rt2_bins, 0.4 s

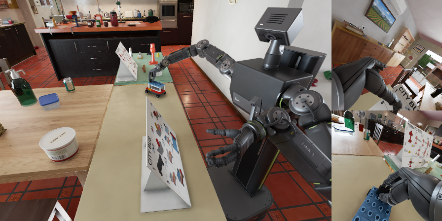R 375 -745 872, 33 14 -93, 47 -88 3, 11, tips 13 25 104, 20 48 106, 5 49 105, -9 36 47, -18 35 43. L 514 234 1095, 81 -55 -23, -56 -83 1, 81, tips 13 10 103, 18 -89 104, 3 -89 105, -11 -90 102, -24 -88 86. Base. Camera 754 501 1425, -31 -77 -55, -92 38 -1

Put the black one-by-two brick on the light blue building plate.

0 128 127 131 128 128 128 200 128 121 129 129 134 129 128 133 129 128 128 128 128 128 128 128 127 128 128 128 128 0 128 128 128 128 128 128 128 128 128 128 128 128 128 128 128 128 128 128
